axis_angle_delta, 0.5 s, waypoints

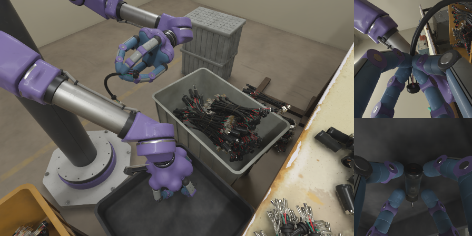R 639 -76 549, 15 9 -99, 24 96 12, 45, tips 0 -32 179, 33 1 178, 0 33 179, -32 0 179. L 439 29 859, -14 -99 0, -51 8 -86, 3, tips 0 9 176, 12 -1 176, 2 -13 178, -12 0 176. Camera 754 -312 1195, -28 58 -76, 91 42 0

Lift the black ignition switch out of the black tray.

right position: 0.0 0.0 0.0; gripper: 3.8; thumb: 0.0 0.0 0.0; index: 0.1 -0.1 0.0; middle: 0.0 -0.7 0.0; ring: 0.9 0.0 0.0
left position: 0.0 0.0 0.0; gripper: 0.0; thumb: 0.7 -1.8 -1.1; index: -3.4 1.1 -2.8; middle: -1.7 4.1 -3.7; ring: 3.0 -1.7 -2.4
